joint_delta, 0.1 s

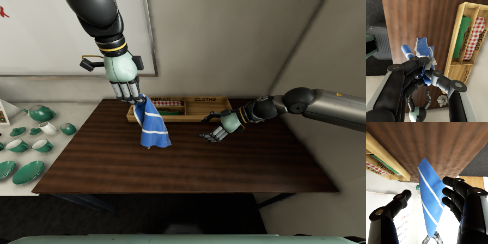R joints 107 66 -109 125 -34 18 -22, 484 -96 214, 15 76 -63, -99 7 -15, 60, tips 0 -40 145, 23 38 146, 0 38 147, -23 37 147. L joints 153 30 -119 112 -74 41 -15, 476 155 383, 17 -1 -98, 98 -1 17, 1, tips 0 5 142, 23 -4 144, 0 -13 147, -23 -5 144. Torso joints 688. Base. Head 0 46. Camera 135 -1 616, 70 0 -72, 0 -100 0

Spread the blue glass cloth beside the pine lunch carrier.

R499502503512502477520499t500500500i500500500m500500500r500500500 L494493504490496499532499t500491496i500501499m500510497r500503499 B500500500
